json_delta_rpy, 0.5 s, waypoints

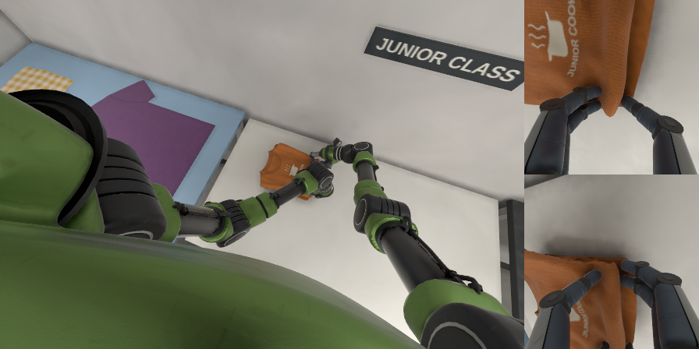R 624 -39 61, 9 30 -95, 3 -95 -30, 26, tips 0 -23 146, 12 21 147, -12 18 146. L 468 -42 62, 11 30 -95, 4 -95 -30, 26, tips 0 22 145, 12 -22 146, -12 -22 147. Base. Camera 90 21 971, 38 16 -91, 38 -93 0

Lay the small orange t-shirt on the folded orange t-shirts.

{"right": {"position": {"x": -0.5, "y": -3.1, "z": 0.8}, "rotation": {"roll": -0.1, "pitch": 0.0, "yaw": 0.1}, "grip": 0.37, "thumb": {"thumb_x": 0.0, "thumb_y": -6.8, "thumb_z": 0.3}, "index": {"index_x": 0.0, "index_y": 8.1, "index_z": -0.1}, "middle": {"middle_x": 0.0, "middle_y": 20.3, "middle_z": 0.7}}, "left": {"position": {"x": 0.2, "y": -2.3, "z": 0.8}, "rotation": {"roll": 0.0, "pitch": 0.1, "yaw": 0.0}, "grip": 0.38, "thumb": {"thumb_x": 0.0, "thumb_y": 10.9, "thumb_z": 1.0}, "index": {"index_x": 0.0, "index_y": -6.8, "index_z": 0.7}, "middle": {"middle_x": 0.0, "middle_y": -7.2, "middle_z": 0.3}}, "base": {"forward": -0.1, "left": -0.1, "turn_left": 0.0}}
